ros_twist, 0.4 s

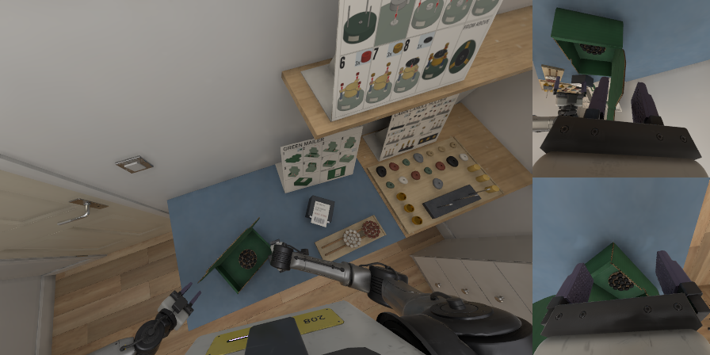R 170 -59 117, 0 0 -100, -99 -12 0, 94. L 115 292 201, 45 -44 -78, 77 63 9, 36. Base. Head -12 69. Camera 215 -11 975, 35 -7 -93, -20 -98 0

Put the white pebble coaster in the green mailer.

right_twist: {linear: {x: -0.004, y: -0.239, z: 0.001}, angular: {x: 0.01, y: 0.00, z: 0.05}}
right_gripper: {position: 0.094}
left_twist: {linear: {x: 0.000, y: 0.000, z: 0.000}, angular: {x: 0.00, y: 0.00, z: 0.00}}
left_gripper: {position: 0.036}
cmd_vel: {linear: {x: 0.000, y: 0.000}, angular: {z: 0.000}}
head: {pan: 0.00, tilt: 0.00}
